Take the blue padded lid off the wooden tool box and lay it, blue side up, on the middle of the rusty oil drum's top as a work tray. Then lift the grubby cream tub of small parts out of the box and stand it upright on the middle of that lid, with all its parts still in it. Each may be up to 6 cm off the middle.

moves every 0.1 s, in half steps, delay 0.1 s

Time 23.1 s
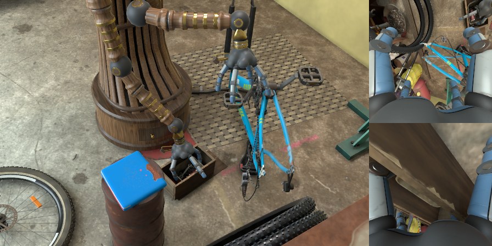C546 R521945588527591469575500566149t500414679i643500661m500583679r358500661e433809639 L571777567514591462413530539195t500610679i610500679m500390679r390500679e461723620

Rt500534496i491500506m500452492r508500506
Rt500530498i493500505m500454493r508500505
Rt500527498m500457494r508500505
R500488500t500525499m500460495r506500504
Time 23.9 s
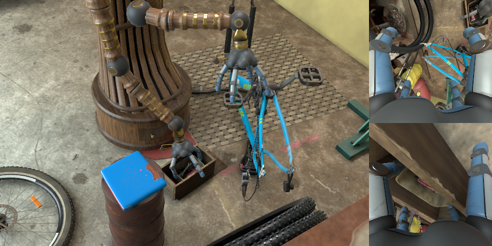C546 R521940588527591470575500567149t500415679i628500671m501584679r377500674e428811642 L571777567514591462413530539195t500610679i610500679m500390679r390500679e461723620

R502430500t500520500r503500501
R502422500m498469498r504500501
R502410500r504500502
R500398498
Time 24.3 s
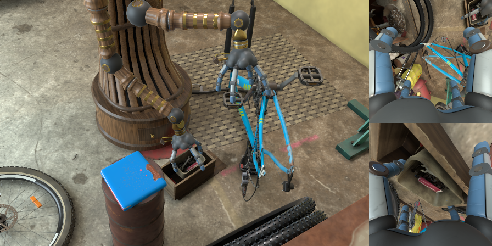C546 R521925588527591470575500567149t500414679i629500671m501584679r381500675e419812650 L571777567514591462413530539195t500610679i610500679m500390679r390500679e461723620

R501392496
R504390493
R507390487t500522499m499468497r501500500
R508392483500502500500t500524499m499465496
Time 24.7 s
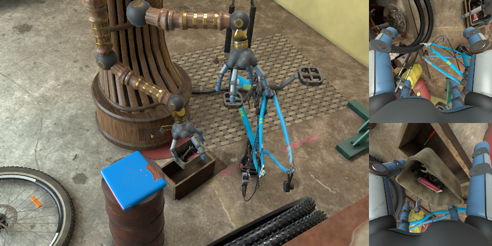C546 R521899587527591470575500567149t500414679i629500671m500583679r383500677e412813657 L571777567514591462413530539195t500610679i610500679m500390679r390500679e461723620

R507392477t500532497m499456493
R506392473500502502500t500534497m498453492
R505392468t500535497m498452492
R503394464
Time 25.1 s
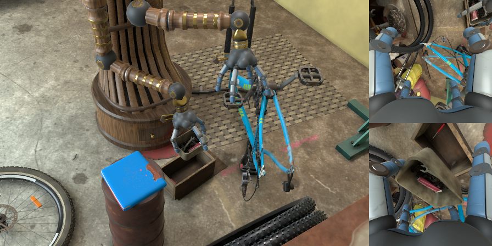C546 R522878583527591469575500566148t500415679i629500671m500583679r384500677e413813656 L571777567514591462413530539195t500610679i610500679m500390679r390500679e461723620

R500396461500502500500m499452492
R497396456
R495398454500502500500
R492400451
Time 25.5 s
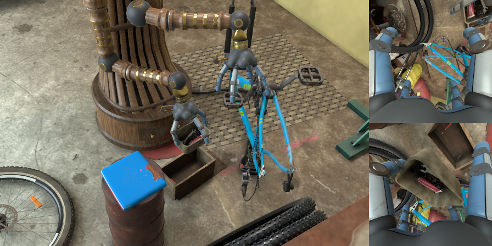C546 R522856574527591469576500565148t500415679i629500671m500583679r384500677e417813650 L571777567514591462413530539195t500610679i610500679m500390679r390500679e461723620

R486402448498502502500
R481406443
R478408438500502500500
R471414435500504500500
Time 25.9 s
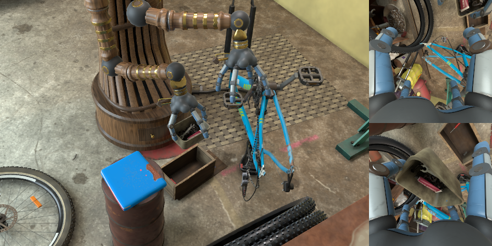C546 R518835563526591468577500564148t500415679i629500671m500583679r384500677e423811642 L571777567514591462413530539195t500610679i610500679m500390679r390500679e461723620

R465418433
R459426430500502502500
R454432427
R446440427500502500500
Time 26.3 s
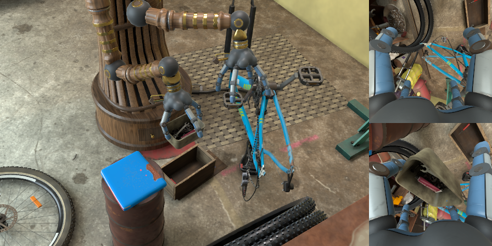C546 R509816545525591468578500563148t500415679i629500671m500583679r384500677e429807627 L571777567514591462413530539195t500610679i610500679m500390679r390500679e461723620

R440450426500502500500
R434460425
R432468424
R426480425500504500500
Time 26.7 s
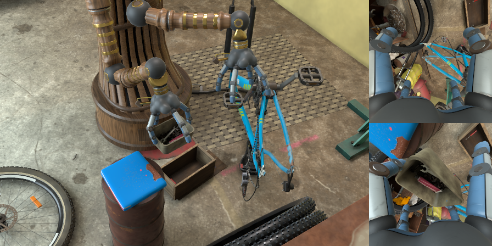C546 R495806528525591468578500562148t500415679i629500671m500583679r384500677e429804617 L571777567514591462413530539195t500610679i610500679m500390679r390500679e461723620

R423488429
R421498430498502502500
R420506432
R421514437
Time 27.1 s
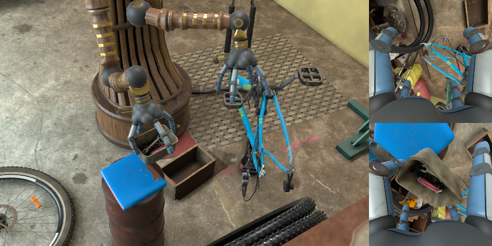C546 R480805513525591468579500561148t500415679i629500671m500583679r384500677e426802611 L571777567514591462413530539195t500610679i610500679m500390679r390500679e461723620

R427520440
R435524448
R447526458
R463526472
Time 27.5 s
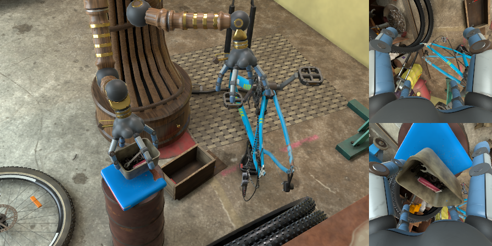C546 R464811499525591468579500561148t500415679i629500671m500583679r384500677e422801606 L571777567514591462413530539195t500610679i610500679m500390679r390500679e461723620

R479524483
R491520494
R498516500
R502506502
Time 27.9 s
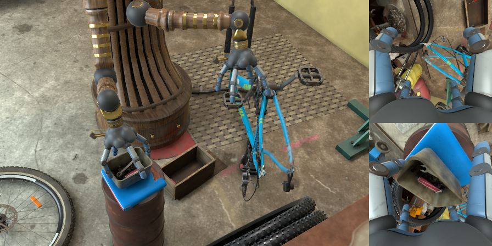C546 R458818494525591468579500561148t500415679i629500671m500583679r384500677e420801606 L571777567514591462413530539195t500610679i610500679m500390679r390500679e461723620

hold
hold
R502502502t500524499m499466497
Rt500507500m500490500
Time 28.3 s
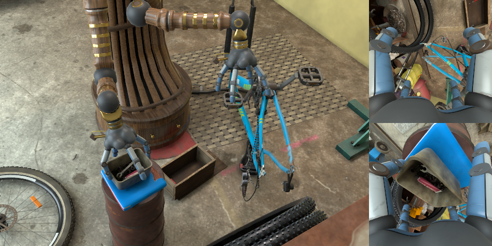C546 R458819494525591468579500561148t500415679i629500671m499583679r384500677e420801607 L571777567514591462413530539195t500610679i610500679m500390679r390500679e461723620

Rt500499500m500501500
Rt500499500
Rt500499500m500502500
Rt500499501
